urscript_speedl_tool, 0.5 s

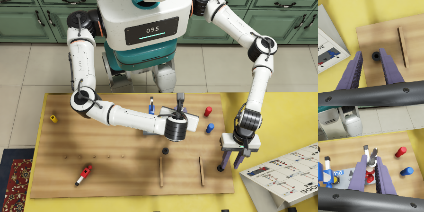R 127 907 417, 17 79 59, 96 0 -28, 17. L 324 998 227, -2 94 -35, -100 -1 3, 38. Base. Camera 1103, 4 90 43, 100 -5 0

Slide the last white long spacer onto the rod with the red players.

speedl(in_tool([-0.002, 0.000, 0.002, 0.00, 0.00, 0.00]), a=5) # right
rq_move(182) # right
speedl(in_tool([0.000, 0.000, 0.000, 0.00, 0.00, 0.00]), a=5) # left
rq_move(179) # left
set_base([0.000, 0.000, 0.000])
